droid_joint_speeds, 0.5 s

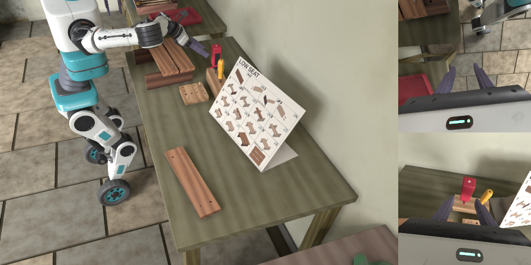R joints 118 50 -122 122 -131 68 93, 568 -253 204, 73 -14 -67, -17 -98 1, 64. L joints 143 84 -122 132 -72 102 -47, 295 341 218, 0 0 -100, -100 9 0, 56. Torso joints 332. Base. Camera -66 -1475 998, 32 64 -70, 90 -44 0

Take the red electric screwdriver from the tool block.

[-0.02, -0.02, 0.00, -0.01, -0.08, 0.04, 0.09, 0.50, 0.00, 0.00, 0.00, 0.00, 0.00, 0.00, 0.00, 0.57, 0.000, 0.000, 0.000, 0.000]
